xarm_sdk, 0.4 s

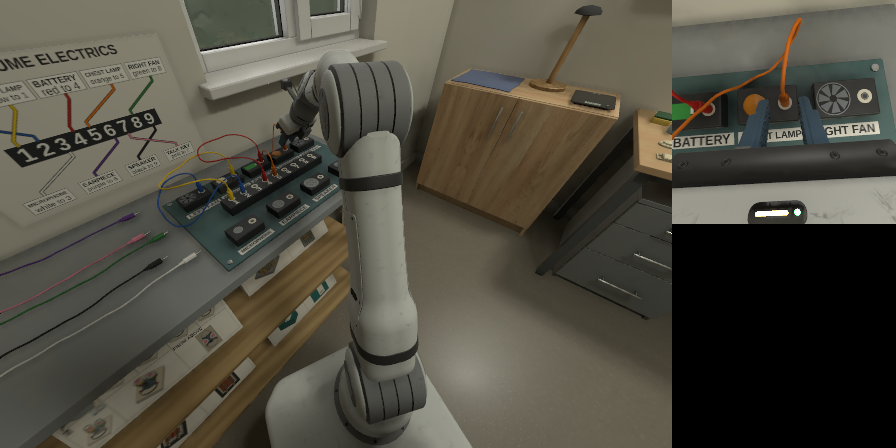R 740 -54 872, 58 26 -78, 41 -91 0, 30. Base. Camera -2 116 1245, 63 -29 -71, -42 -91 0
arm.set_servo_cartesian([739.7, -53.7, 871.6, 179.7, -39.2, 24.6])
arm.set_gripper_position(229)
base.move(0.0, 0.0, 0.0)

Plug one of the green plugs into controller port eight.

arm.set_servo_cartesian([711.6, -28.0, 955.1, 172.1, -31.9, 35.9])
base.move(0.3, 0.0, 0.0)
